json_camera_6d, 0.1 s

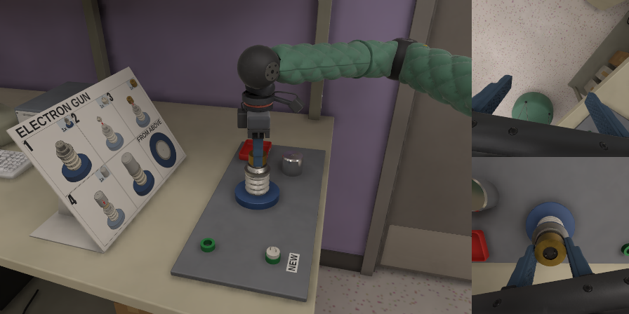R 50 -3 874, 2 87 49, -2 49 -87, 41. L -274 117 295, 2 87 49, -10 -49 87, 110. Camera 557, -2 -87 -49
{"right": {"position": [0.050, -0.003, 0.874], "rotation": [1.000, -0.005, -0.029, -0.023, 0.493, -0.870], "gripper": 0.041}, "left": {"position": [-0.274, 0.117, 0.295], "rotation": [-0.995, 0.067, -0.081, -0.103, -0.488, 0.867], "gripper": 0.110}}

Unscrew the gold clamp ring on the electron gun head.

{"right": {"position": [0.050, -0.003, 0.874], "rotation": [0.999, -0.005, -0.032, -0.025, 0.493, -0.870], "gripper": 0.055}, "left": {"position": [-0.274, 0.117, 0.295], "rotation": [-0.995, 0.066, -0.081, -0.103, -0.489, 0.866], "gripper": 0.110}}
